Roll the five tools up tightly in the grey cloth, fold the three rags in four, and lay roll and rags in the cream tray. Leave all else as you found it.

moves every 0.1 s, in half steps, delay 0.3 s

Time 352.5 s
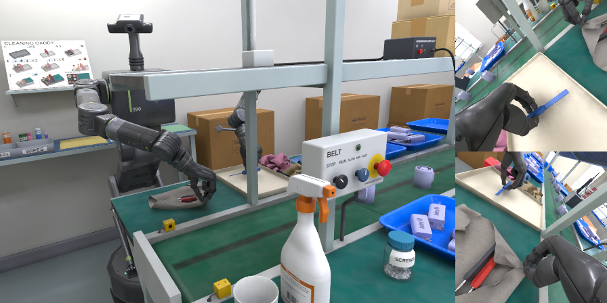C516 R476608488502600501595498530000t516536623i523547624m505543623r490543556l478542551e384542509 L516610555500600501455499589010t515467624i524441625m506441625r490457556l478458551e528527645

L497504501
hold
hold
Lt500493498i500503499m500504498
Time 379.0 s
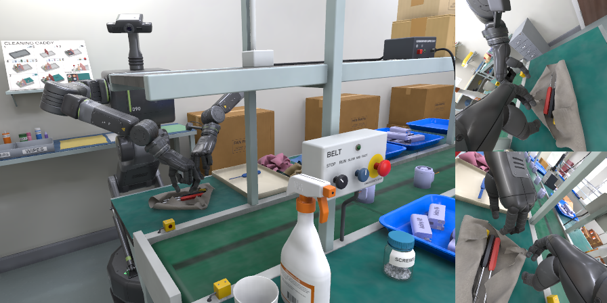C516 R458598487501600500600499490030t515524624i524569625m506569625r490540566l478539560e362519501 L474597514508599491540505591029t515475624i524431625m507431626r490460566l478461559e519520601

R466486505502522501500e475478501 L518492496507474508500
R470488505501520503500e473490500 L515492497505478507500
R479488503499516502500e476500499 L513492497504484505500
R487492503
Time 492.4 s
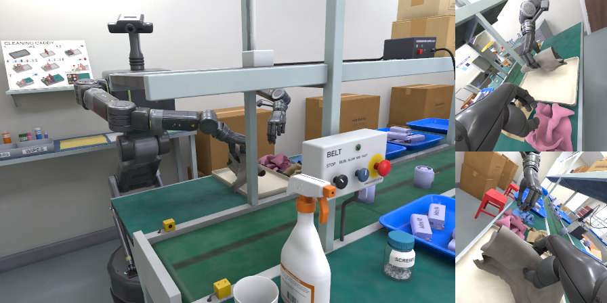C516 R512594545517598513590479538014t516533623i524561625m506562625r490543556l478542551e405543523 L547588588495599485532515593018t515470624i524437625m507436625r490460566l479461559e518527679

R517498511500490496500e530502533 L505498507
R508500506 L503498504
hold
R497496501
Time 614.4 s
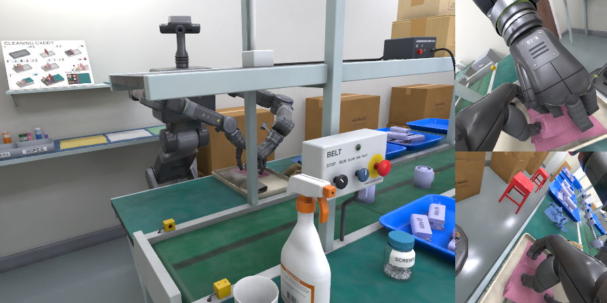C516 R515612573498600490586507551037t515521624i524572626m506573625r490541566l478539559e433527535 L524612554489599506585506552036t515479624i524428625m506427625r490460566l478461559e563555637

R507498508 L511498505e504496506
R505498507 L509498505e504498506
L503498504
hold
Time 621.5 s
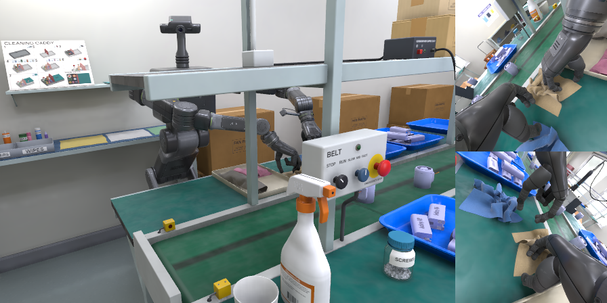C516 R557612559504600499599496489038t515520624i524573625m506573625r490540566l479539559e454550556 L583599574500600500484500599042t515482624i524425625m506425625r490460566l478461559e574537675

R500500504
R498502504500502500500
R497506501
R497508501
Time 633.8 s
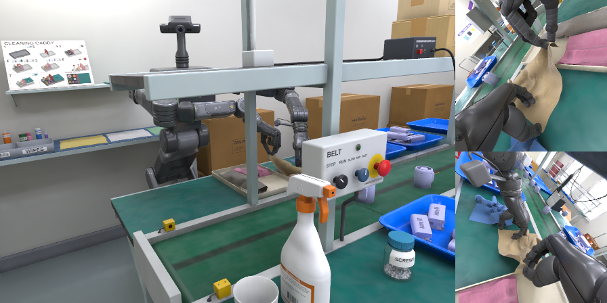C516 R541592561507600499598493481000t517534624i524550625m508546625r490543556l478542551e438543541 L572612577501600500509500600042t515482624i524425625m506425625r490460566l478461559e573542675

L497502501
hold
hold
Lt500494500i500505500m500505500
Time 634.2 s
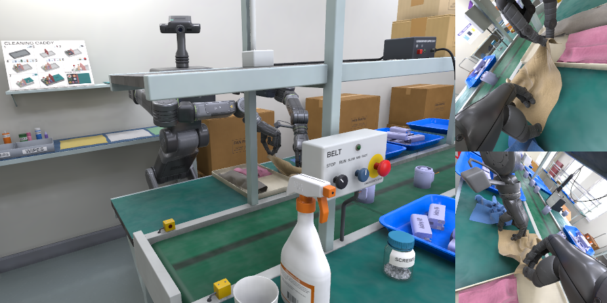C516 R541592561507600499598493481000t517534624i524550625m508546625r490543556l478542551e438543541 L572614576501600500509500600042t515482624i524425625m506425625r490460566l478461559e573543675

hold
Li500505500m500505500
Lt500495500i500505500m500505500
Li500505500m500505500
Lt500495500i500506500m500505500
Lt501495500i500506500m500505500
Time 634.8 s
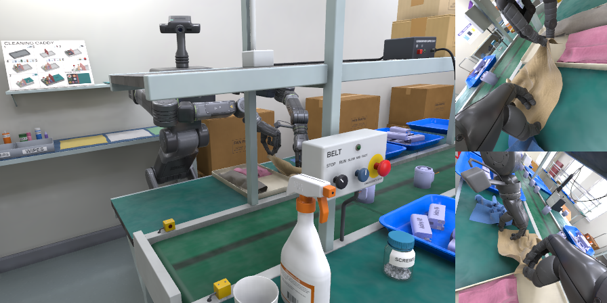C516 R541592561507600499598493481000t517534624i524550625m508546625r490543556l478542551e438543541 L572614576501600500509500600033t515478624i524429626m506431625r490460566l478461559e573543674

Lt501495500i500507500m500505500
Lt500495500i500507500m500505500
Lt500495500i500508499m500505500
Lt500495500i499508499m500505500
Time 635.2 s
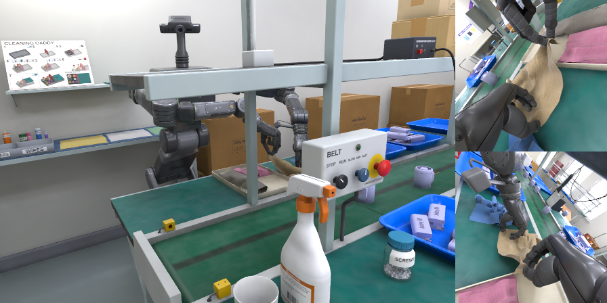C516 R541592561507600499598493481000t517534624i524550625m508546625r490543556l478542551e438543541 L572614576501600499509501600022t515473625i524434626m506437625r490460566l478461559e573543674

Lt500495500i499508499m500505500
Lt500494500i499506500m500505500
Lt500494500i500505500m500505500
Lt500493500i500506500m500506500
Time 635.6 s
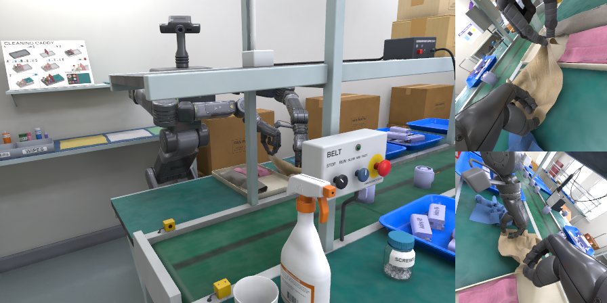C516 R541592561507600499598493481000t517534624i524550625m508546625r490543556l478542551e438543541 L572614576501600500509500600010t515468625i524443626m506443626r490460566l478461559e573543675

Lt500492499i500506499m500506500
Li500506499m500506500
Lt501488497i499504499m500504498r500500499
Lt501482494i498507498m499506496r500500497l501500498
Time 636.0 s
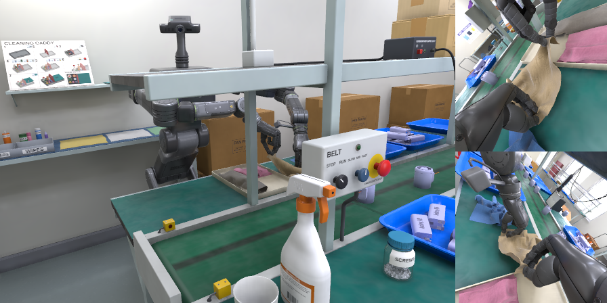C516 R541592561507600499598493481000t517534624i524550625m508546625r490543556l478542551e439543541 L572614577501600500509500600000t515465626i524450626m506450626r490460566l478461559e573542675

Lt502476491i497509496m499509494
Lr500500497l501499497
Lr500500497
Lr500500497l500500498
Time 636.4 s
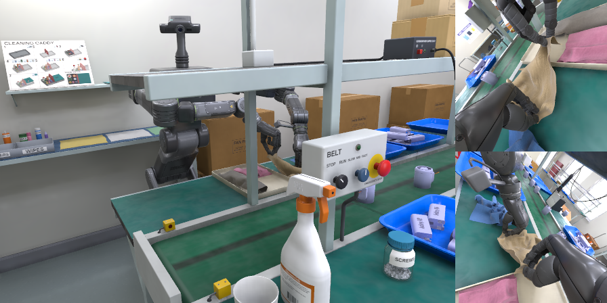C516 R541592561507600499598493481000t517534624i524550625m508546625r490543556l478542551e438543541 L572614577501600500509500600000t515463625i524453625m507451626r490460564l479460558e573543674

Lr500500497l500500498
Lr500500497l500500498
Ll500499498
Lr500499498l500499498
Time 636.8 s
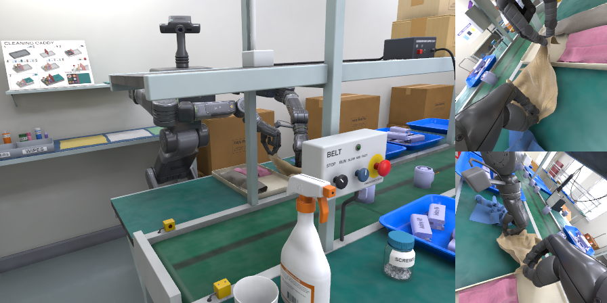C516 R541592561507600499598493481000t517534624i524550625m508546625r490543556l478542551e438543541 L572614576501600500509500600000t515464625i524454624m508451626r490460560l479460555e573543674

Lr500499498l500499498
Ll500499498
Lr499499499
hold
Lr499499499
Lr500498499
L497502501
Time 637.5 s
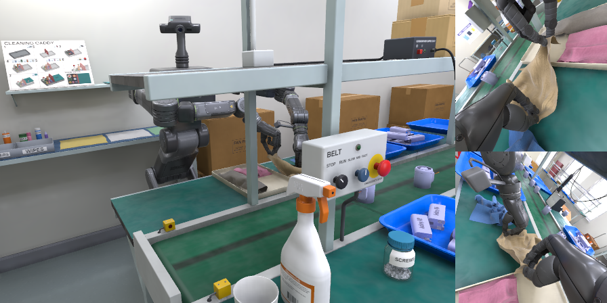C516 R541592561507600499598493481000t517534624i524550625m508546625r490543556l478542551e438543541 L572614576501600500509500600000t515464625i524454624m508451626r490457556l478458551e573543674

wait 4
L497496501
L497492501
L497484501
L497478501
L498470504
L499466506497502501500
L503458508
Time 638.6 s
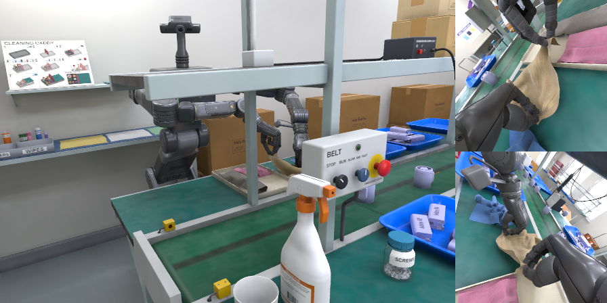C516 R541592560507600499598493481000t517534624i524550625m508546625r490543556l478542551e438543541 L572612577501600500509500600000t515464625i524454624m508451626r490457556l478458551e573542675

L503454511495504502500
L505452512496506500500
L506454514496506500500
L505452512496504500500
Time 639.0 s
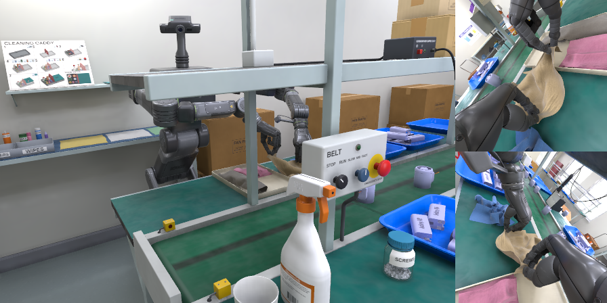C516 R541592561507600499598493481000t517534624i524550625m508546625r490543556l478542551e438543541 L573606578500600498510501600000t515464625i524454624m508451626r490457556l478458551e573539678

L504454513495504502500
L503462511
L503472508497504501500
L498484504
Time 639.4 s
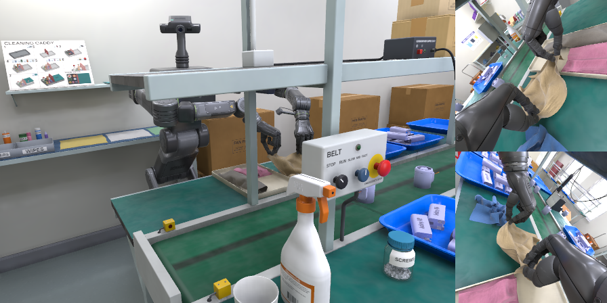C516 R541592561507600499598493481000t517534624i524550625m508546625r490543556l478542551e438543541 L574597580500600495513505599000t515464625i524454624m508451626r490457556l478458551e573536683

hold
hold
hold
hold
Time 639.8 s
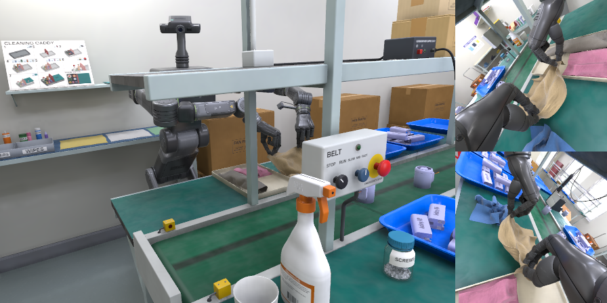C516 R541592561507600499598493481000t517534624i524550625m508546625r490543556l478542551e438543541 L575592581499600493515507599000t515464625i524454624m508451626r490457556l478458551e573535684

R496486503500498500500 L499486502
R496474503500496500500 L502474505
R495458504500492500500 L503458508
R494450504500490500500 L503450511
R494444504500490500500 L503444511
R494444504500490500500 L505444512
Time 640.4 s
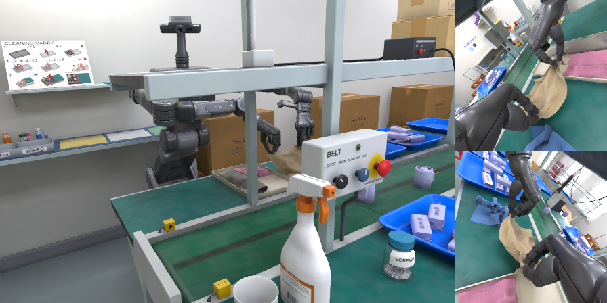C516 R541590561507600499598493483000t517534624i524550625m508546625r490543556l478542551e438541540 L576589582499600493515507599000t515464625i524454624m508451626r490457556l478458551e573534685

R495442506500488500500e501466494 L503444513
R494444508500488500500i497493498e501466494 L503442513e496482512
R492442507500490500500e498468495 L500442513e497480510
R489440508500494500500e497470496 L498440513i497507497
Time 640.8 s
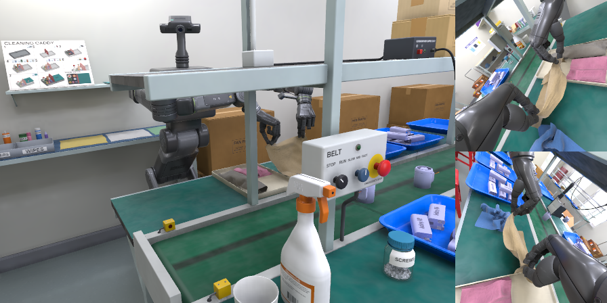C516 R540579562507600499599493490000t517534624i524549624m508547625r490543556l478542551e438535539 L577579584499600493515507599000t515464625i524454624m508451626r490457556l478458551e573531688

R487438507500496500500t500517495i498492497e497468496 L494438512
R485436508 L492436512
R482434509t500517494 L489434512t502477492
R482432509i498491496 L487432512
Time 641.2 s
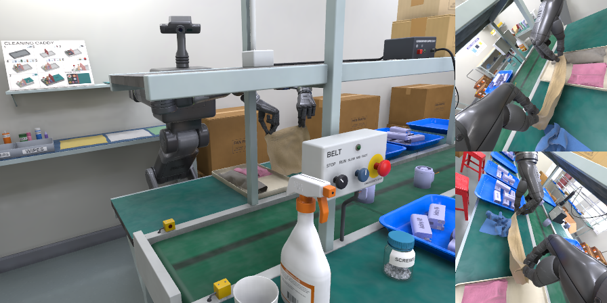C516 R539568563507600500600493496000t517534624i523549625m508547625r490543556l478542551e437529538 L577567586499600493515507599000t515464625i523453624m508451626r490457556l478458551e572528689

R482432509 L486432513
R482436509 L486436513
R485448508m497491495 L488446510t502477492m497510495
R487460504 L492458507
